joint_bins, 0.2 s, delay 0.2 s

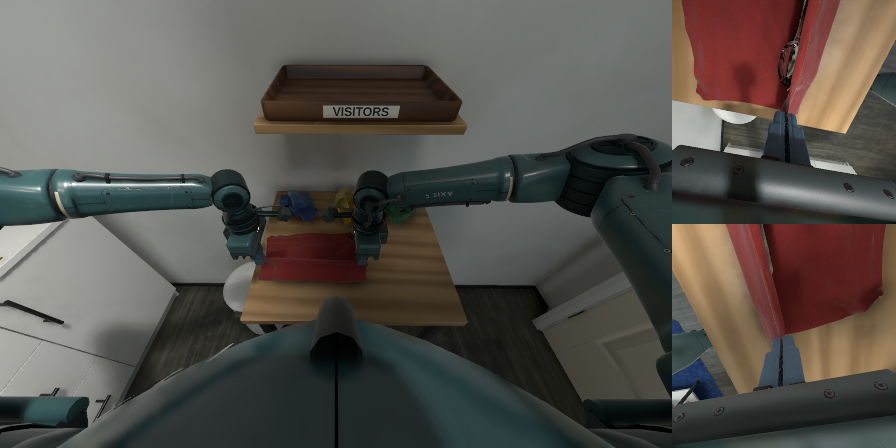R joints 87 24 -108 100 -94 73 -13, 416 -64 65, -3 0 -100, 100 0 -3, 2. L joints 89 46 -109 108 85 -72 -27, 415 189 67, -4 -2 -100, -100 -1 4, 2. Torso joints 371. Base. Head 0 48. Camera 108 0 537, 67 0 -74, 0 -100 0

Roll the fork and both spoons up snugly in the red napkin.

128 128 128 128 128 128 128 6 128 128 128 128 128 128 128 7 128 128 128 128 128 128
